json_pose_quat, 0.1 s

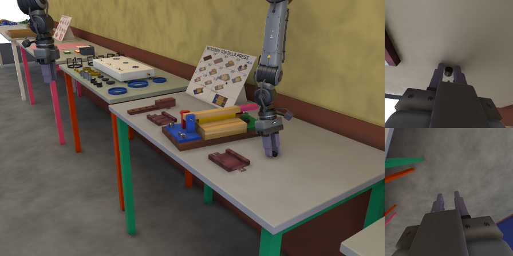R 535 -220 1068, -1 -1 -100, 88 47 -1, 28. L 181 577 838, 10 27 -96, -93 36 0, 28. Base. Camera 1292 1016 1407, -75 -54 -38, -59 81 0
{"right": {"position": [0.535, -0.220, 1.068], "rotation": [0.001, -0.515, -0.857, 0.004], "gripper": 0.028}, "left": {"position": [0.181, 0.577, 0.838], "rotation": [0.119, -0.562, 0.815, 0.081], "gripper": 0.028}, "base": [0.000, 0.000, 0.000]}

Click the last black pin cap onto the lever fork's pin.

{"left": {"position": [0.181, 0.578, 0.836], "rotation": [0.055, -0.567, 0.821, 0.036]}}
